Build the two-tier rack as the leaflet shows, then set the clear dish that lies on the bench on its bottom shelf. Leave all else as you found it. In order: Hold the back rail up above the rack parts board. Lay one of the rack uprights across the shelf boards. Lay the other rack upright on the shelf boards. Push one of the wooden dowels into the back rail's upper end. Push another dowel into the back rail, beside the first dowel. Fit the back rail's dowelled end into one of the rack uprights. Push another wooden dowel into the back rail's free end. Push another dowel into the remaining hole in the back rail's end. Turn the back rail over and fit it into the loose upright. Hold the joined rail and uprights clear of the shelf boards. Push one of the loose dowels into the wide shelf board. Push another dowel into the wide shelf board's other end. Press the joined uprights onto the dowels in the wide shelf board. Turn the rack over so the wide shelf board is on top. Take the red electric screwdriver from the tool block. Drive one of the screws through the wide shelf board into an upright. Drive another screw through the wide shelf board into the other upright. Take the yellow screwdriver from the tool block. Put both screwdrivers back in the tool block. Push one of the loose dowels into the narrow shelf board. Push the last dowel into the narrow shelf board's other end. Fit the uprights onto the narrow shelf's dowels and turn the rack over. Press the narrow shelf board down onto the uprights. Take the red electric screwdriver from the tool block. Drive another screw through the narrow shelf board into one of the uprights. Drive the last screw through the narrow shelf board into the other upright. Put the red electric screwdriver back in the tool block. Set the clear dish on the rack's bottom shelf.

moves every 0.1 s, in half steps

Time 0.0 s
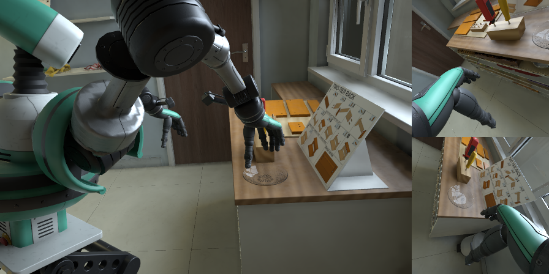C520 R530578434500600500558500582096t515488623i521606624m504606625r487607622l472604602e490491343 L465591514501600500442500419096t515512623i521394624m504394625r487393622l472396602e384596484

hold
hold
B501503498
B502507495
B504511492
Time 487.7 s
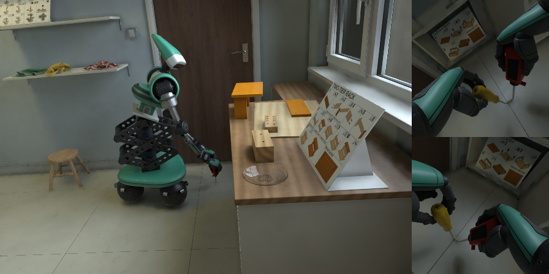C520 R497775806499595532599496514032t497521622i523565624m507571625r488577622l473568609e444661749 L494772829514598483402516511016t515470624i524436626m505442624r490457556l478458550e414663855

hold
hold
hold
B499498500
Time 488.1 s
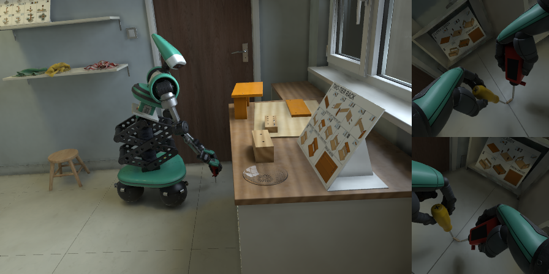C520 R497775806499595532599496514032t497521622i523565624m507571625r488577622l473568609e444661749 L494772829514598483402516511016t515470624i524436626m505442624r490457556l478458550e414663854

B498494499
B497488499
B495483498
B493478497
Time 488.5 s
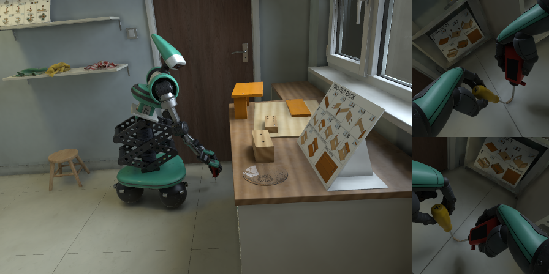C520 R497775801499595531599497513032t497521622i523565624m507571625r488577622l473568609e444661744 L494772824514598483402516511016t515470624i524436626m505442624r490457556l478458550e414663850

B492473497
B491468497
B489463496
B488458495
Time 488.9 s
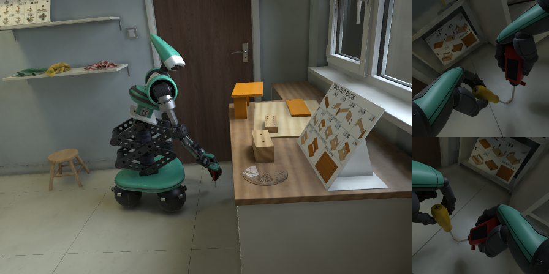C520 R496775786499595531599497512032t497521622i523565624m507571625r488577622l473568609e443661729 L493772809514598483402516512016t515470624i524436626m505442624r490457556l478458550e414663836

B486454495
B485451495
B484447494
B484443494
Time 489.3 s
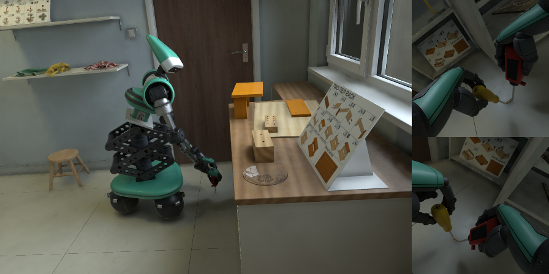C520 R494775762500595531599496511032t497521622i523565624m507571625r488577622l473568609e440661707 L492772786514597483402516514016t515470624i524436626m505442624r490457556l478458550e413663813

B482440494
B481438493
B481437493
Rt521549480r501492498 B481435493
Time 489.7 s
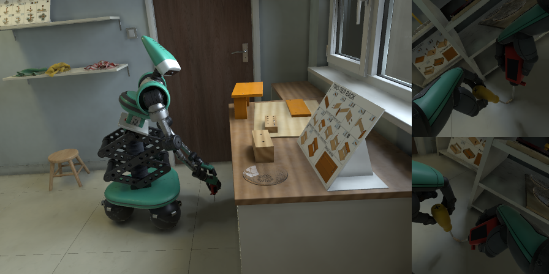C520 R492775733501595532600496509032t497521622i523565624m507571625r488577622l473568609e436661678 L490772756514598483403516516016t515470624i524436626m505442624r490457556l478458550e412663785

B480433493
B479432492
B479431492
B480431493
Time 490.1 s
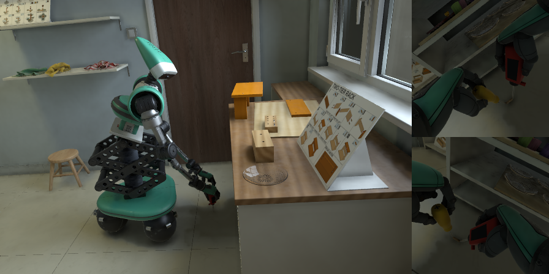C520 R488775700501595531600496507032t498521622i523565624m507571625r488576622l473568609e432661647 L487772724513598482403516518016t515470624i524436626m505442624r490457556l478458550e409663755

B480432493
B480433493
R500498500 B480434493
B481436493
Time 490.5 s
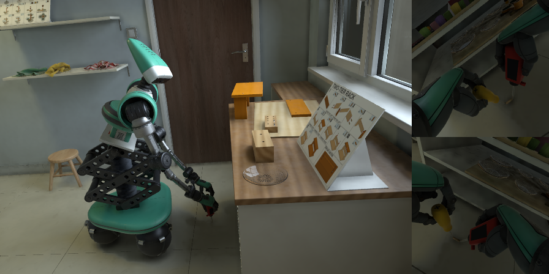C520 R484775668502595531600496505032t498521622i523565624m507571625r488576622l473568609e426661616 L483772692513598482403516520016t515470624i524436626m505442624r490457556l478458550e406663724

B481438493
B482441493
B483444494
B484447494
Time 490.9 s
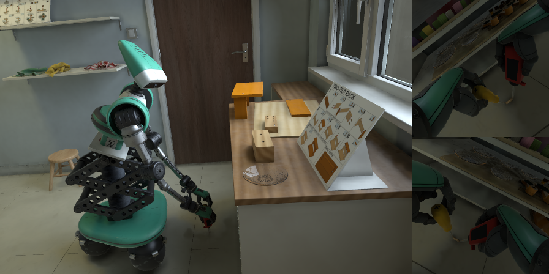C520 R480775640503595532600496503032t498521622i523565624m507571625r488576622l473568609e421661589 L479772663513598482404516522016t515470624i524436626m505442624r490457556l478458550e403663697

B485450495
B486454495
B488458495
B489462496
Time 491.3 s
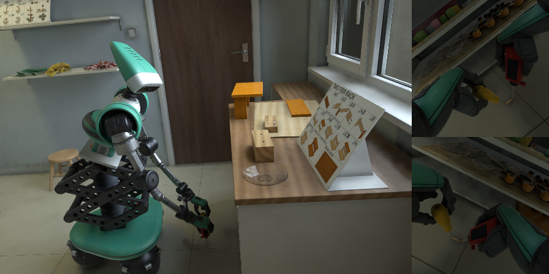C520 R476775617503595531600496501032t498521622i523565624m507571625r488576622l473568609e417661567 L476772641512598482404516523016t515470624i524436626m505442624r490457556l478458550e400663676

B491467497
B492472497
L500498500 B493477497
B494483498
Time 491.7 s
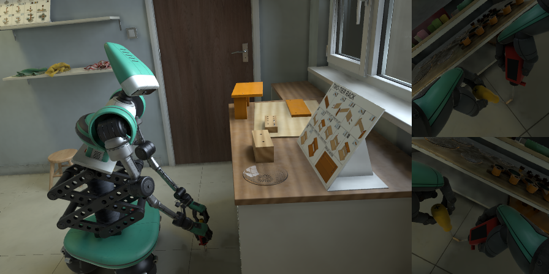C520 R474775603503595531600497500032t498521622i523565624m507571625r488576622l473568609e414661554 L473772627512598482404516524016t515470624i524436626m505442624r490457556l478458550e398663663

B496488499
B498493499
hold
hold
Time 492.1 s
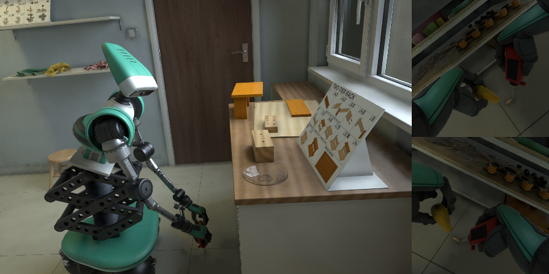C520 R473775600503595531600496500032t498521622i523565624m507571625r488576622l473568609e413661551 L473772623512598482404516525016t515470624i524436626m505442624r490457556l478458550e398663659

hold
R499498496 L497498497
R495498491 L497500493
R493500488 L493500488
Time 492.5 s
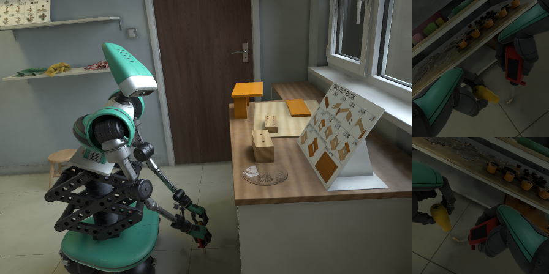C520 R472775599503595531600497500032t498521622i523565624m507571625r488576622l473568609e412662549 L472772623512598481404516524016t515470624i524436626m505442624r490457556l478458550e397663659

R494500489 L493500488
R494502489 L493502488
R495502491 L497502490
R498502494 L498502494
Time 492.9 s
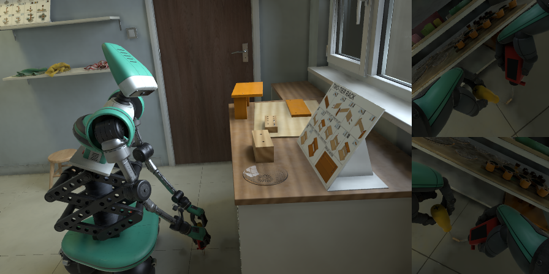C520 R471776597503595531600496500032t498521622i523565624m507571625r488576622l473568609e411662548 L471773620512598481404516524016t515470624i524436626m505442624r490457556l478458550e397663657

R500502497 L499504498
L500502500
hold
hold
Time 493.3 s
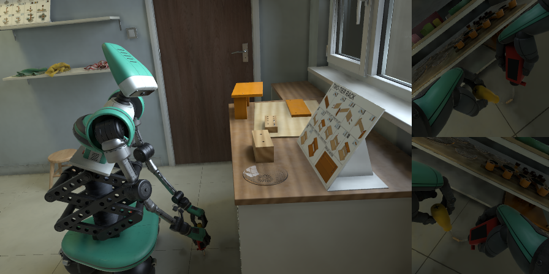C520 R471776596503595531600497500032t498521622i523565624m507571625r488576622l473568609e412662548 L471773620512597481404517524016t515470624i524436626m505442624r490457556l478458550e398663656

hold
hold
hold
hold
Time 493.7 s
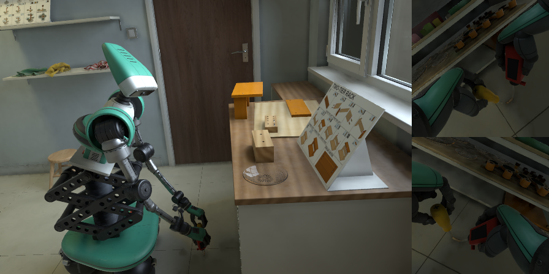C520 R471776596503595531600497500032t498521622i523565624m507571625r488576622l473568609e412662548 L471774620512598481404516524016t515470624i524436626m505442624r490457556l478458550e398663656

Rt519549480 L500500503
hold
L500498500
hold
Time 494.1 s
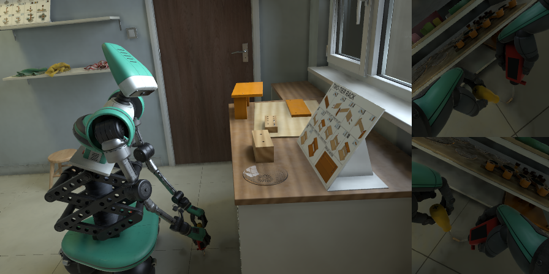C520 R471776596503595531600496500032t497521622i523565624m507571625r488576622l473568609e412662548 L471774620512598481404516524016t515470624i524436626m505442624r490457556l478458550e398663656

hold
Lt507457477m500514492
hold
hold
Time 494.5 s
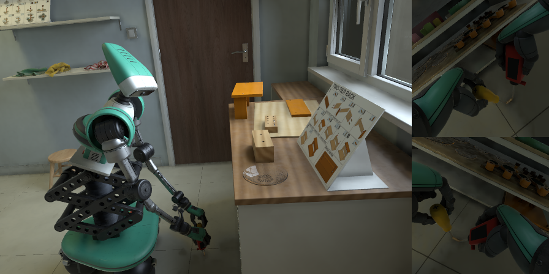C520 R471776596503595531600496500032t497521622i523565624m507571625r488576622l473568609e412662548 L471774620512598481404516524016t515470624i524436626m505442624r490457556l478458550e398663656

hold
L501498502
hold
hold
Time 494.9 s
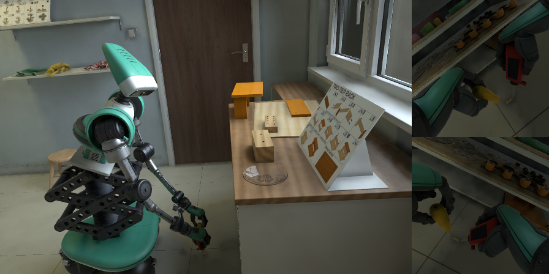C520 R471776596503595532600496500032t497521622i523565624m507571625r488576622l473568609e412662548 L471774621512597481404516524016t515470624i524436626m505442624r490457556l478458550e398663657

hold
hold
hold
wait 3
L500500503
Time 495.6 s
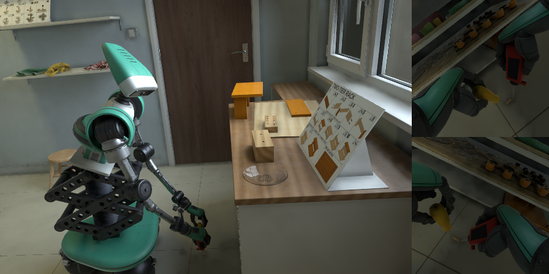C520 R471776596503595532600496500032t497521622i523565624m507571625r488576622l473568609e412662548 L471774621512597481404516524016t515470624i524436626m505442624r490457556l478458550e398663657

hold
hold
hold
hold
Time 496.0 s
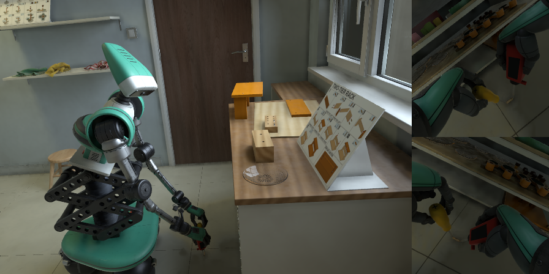C520 R471776596503595532600496500032t497521622i523565624m507571625r488576622l473568609e412662548 L471774621512597481404516524016t515470624i524436626m505442624r490457556l478458550e398663657

hold
hold
hold
R499500498
R499500496 L500498503
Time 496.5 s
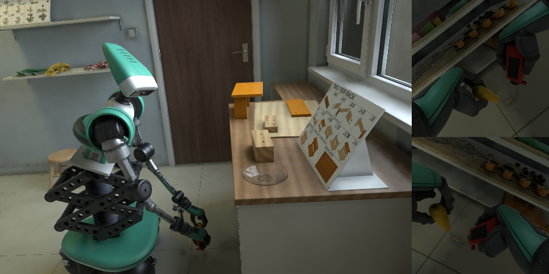C520 R471776596503595532600496500032t497521622i523565624m507571625r488576622l473568609e412662548 L471774621512597481404516524016t515470624i524436626m505442624r490457556l478458550e398663657

R499498496 L501498504
R499498496
R500498497
hold
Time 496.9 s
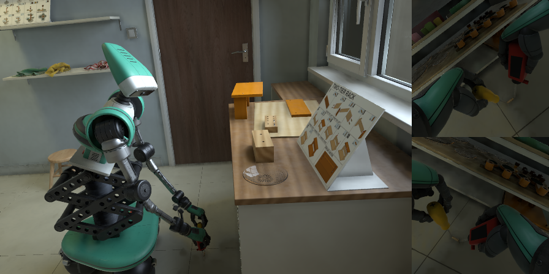C520 R471776595503595532600496500032t497521622i523565624m507571625r488576622l473568609e412662547 L471774621512597481404516525016t515470624i524436626m505442624r490457556l478458550e398663657

hold
hold
R497494487
R496488475
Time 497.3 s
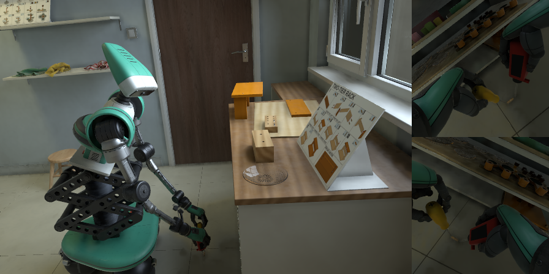C520 R471776594503595531600497500032t497521622i523565624m507571625r488576622l473568609e411662546 L471774621512597481404516524016t515470624i524436626m505442624r490457556l478458550e398663657

R494488464
R494490461
R495492458
R494492461
